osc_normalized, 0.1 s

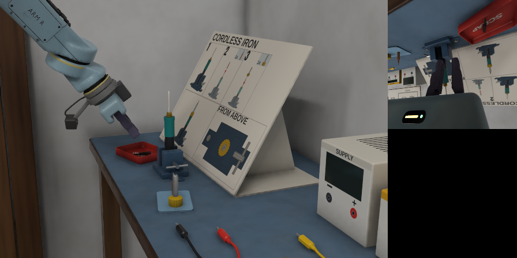R 443 513 86, 58 -4 -81, 9 100 1, 16. Camera 258 -509 359, 29 92 -26, 95 -30 0

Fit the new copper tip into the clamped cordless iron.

[-0.002, -0.138, 0.009, 0.006, 0.003, -0.081, 0.56]
